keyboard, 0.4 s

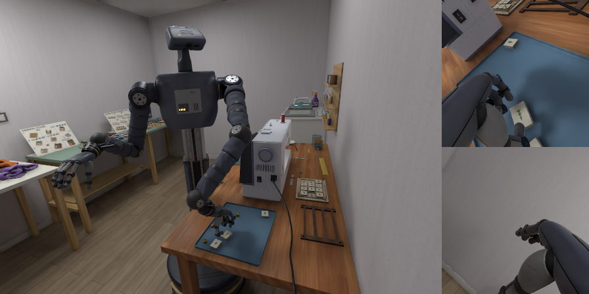R -529 322 674, -5 85 -53, -7 -53 -85, 96, tips 15 -12 123, 21 106 124, 4 106 125, -13 107 122, -28 104 102. L -19 614 750, 11 99 -10, -68 0 -73, 24, tips 17 -19 106, 16 -74 107, 7 -44 74, -10 -40 66, -21 -39 60. Base. Camera 644, -2 30 95, 100 7 0

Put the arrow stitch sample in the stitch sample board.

L> a1 f8 z7 thumb -1 5 2 index -1 -6 2
